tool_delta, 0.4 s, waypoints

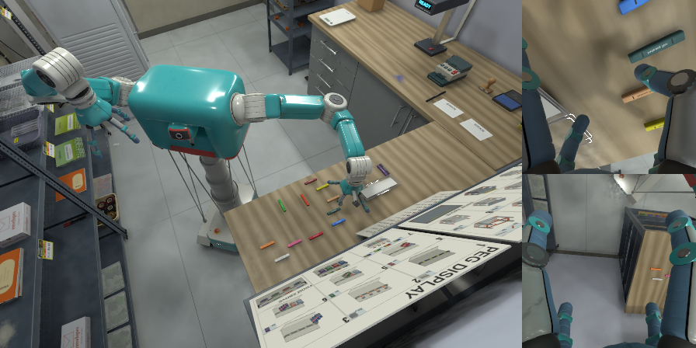R -462 525 506, 0 100 0, 97 0 -26, 126, tips 0 -73 123, 72 0 123, 0 72 123, -72 0 123. L 271 974 524, 0 100 0, -74 0 -68, 68, tips 0 41 123, 94 0 110, 0 -41 123, -94 0 111. Base. Camera 1027, -7 83 56, 100 8 0

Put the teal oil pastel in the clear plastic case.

R500500500 L495560509499500536501t500500500i503500497m500500500r497500497 B500500500
